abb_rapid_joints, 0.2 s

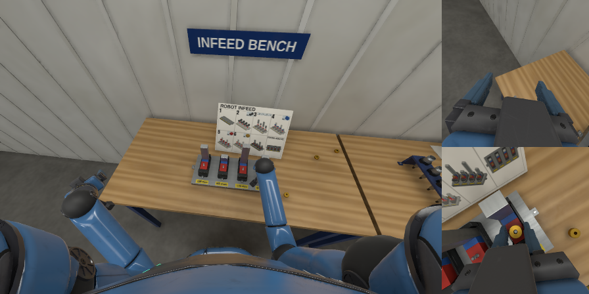R joints -5 0 105 -17 -81 35, 526 -245 87, 42 -26 -87, -52 -85 0, 35. L joints 43 -10 138 0 -75 4, 392 507 265, 59 55 -60, 71 -70 5, 94. Torso joints 783. Base. Camera 103 -2 851, 61 -2 -79, -3 -100 0
T_ROB_R: MoveAbsJ [-4.6,0.2,104.8,-17.2,-81.1,35.2], vmax, fine, tool0;
T_ROB_R: g_MoveTo 35.2;
T_ROB_L: MoveAbsJ [43.0,-9.7,137.6,-0.1,-74.6,3.8], vmax, fine, tool0;
T_ROB_L: g_MoveTo 94.0;
Set_torso [782.6];
Set_base [0.0,0.0,0.0];

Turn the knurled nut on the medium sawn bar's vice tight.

T_ROB_R: MoveAbsJ [2.2,-2.2,107.5,-3.1,-76.0,5.9], vmax, fine, tool0;
T_ROB_L: MoveAbsJ [43.0,-9.7,137.5,-0.1,-74.6,3.8], vmax, fine, tool0;
Set_base [0.0,0.2,0.0];
